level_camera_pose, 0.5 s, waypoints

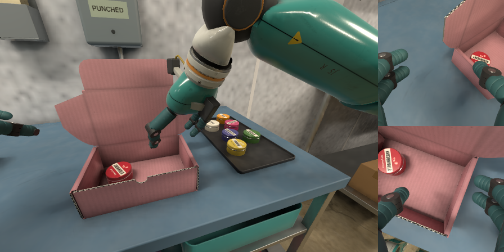R -30 150 278, -34 86 39, 76 0 65, 79, tips 0 -49 145, 12 48 146, -12 47 147. L -302 104 226, 33 57 75, 92 0 -40, 79, tips 0 49 145, 12 -48 147, -12 -48 147. Base. Head -17 25. Camera 264, 0 42 91, 100 0 0
R492538320466586539576500565079t500500500i500500500m500500500 L424526307533557575592500460079t500500500i500500500m500500500 B500500500 E500500

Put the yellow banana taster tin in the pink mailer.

R520539329477586546589500545080
